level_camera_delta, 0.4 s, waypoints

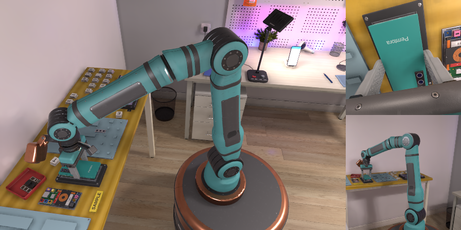R -343 763 547, 0 100 0, -13 0 -99, 65. Camera 809, 0 67 74, 100 0 0

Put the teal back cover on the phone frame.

R500510500500500500490
